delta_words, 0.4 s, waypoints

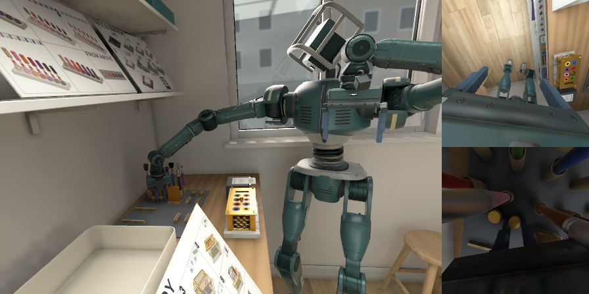R -320 487 1013, -5 99 13, 94 0 34, 23. L 328 138 582, 0 100 0, -84 0 54, 110. Base. Camera 517, -2 24 97, 100 6 0

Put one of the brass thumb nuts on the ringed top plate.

R up 19 tipaway 0 close 23 B500500500
